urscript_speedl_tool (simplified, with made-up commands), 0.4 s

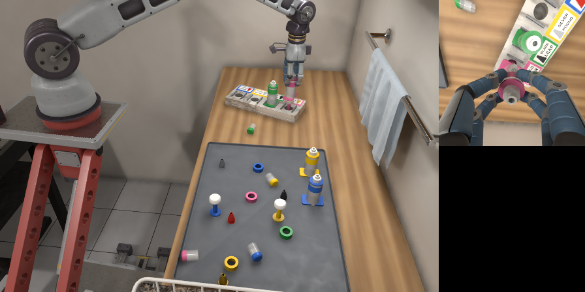R 257 587 1168, 1 100 1, 1 -1 100, 12, tips 20 -14 145, 18 14 145, -18 14 145, -18 -15 146. Base. Camera 739, -1 60 80, 100 1 0

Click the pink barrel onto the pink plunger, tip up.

speedl(in_tool([-0.002, 0.000, 0.064, 0.00, 0.00, -0.02]), a=5)
rq_move(255)
set_thumb([0.000, 0.000, 0.000])
set_index([0.000, 0.000, 0.000])
set_middle([0.000, 0.000, 0.000])
set_ring([0.000, 0.000, 0.000])
set_base([0.000, 0.000, 0.000])
